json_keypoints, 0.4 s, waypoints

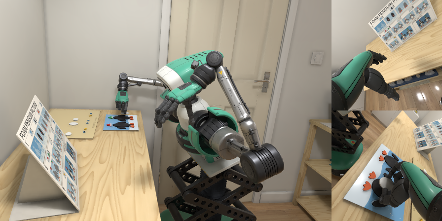R 350 -466 38, 0 1 -100, 18 98 1, 17, tips 17 25 106, 17 70 107, 7 45 62, -10 43 56, -22 42 51. L 338 330 273, 1 0 -100, -100 1 -1, 96, tips 15 12 123, 21 -106 124, 4 -106 125, -13 -107 122, -28 -104 102. Base. Camera 648 1100 561, -32 -90 -29, -95 31 7
{"right": {"points": [350.4, -467.9, 158.3, 346.6, -484.7, 38.0, 353.3, -447.9, 38.5], "thumb": [17.1, 24.8, 106.2], "index": [17.5, 69.6, 107.0], "middle": [6.5, 44.8, 62.4], "ring": [-10.1, 43.2, 55.6], "little": [-21.8, 41.7, 50.8]}, "left": {"points": [337.3, 330.6, 392.7, 280.5, 330.9, 272.1, 396.5, 330.1, 273.3], "thumb": [15.1, 12.0, 123.1], "index": [21.1, -105.7, 124.2], "middle": [4.0, -106.2, 125.3], "ring": [-12.5, -106.9, 121.5], "little": [-28.1, -104.4, 102.2]}, "base": [0.0, 0.0, 0.000]}

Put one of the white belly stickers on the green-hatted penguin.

{"right": {"points": [352.2, -470.6, 133.4, 348.6, -480.4, 13.3, 352.6, -458.2, 13.5], "thumb": [17.2, 27.6, 105.0], "index": [17.3, 66.9, 105.9], "middle": [6.6, 44.8, 62.4], "ring": [-10.3, 43.5, 55.3], "little": [-21.4, 41.7, 50.8]}, "left": {"points": [337.3, 330.7, 392.6, 280.5, 330.9, 272.1, 396.5, 330.2, 273.2]}, "base": [-0.1, 0.2, 0.000]}
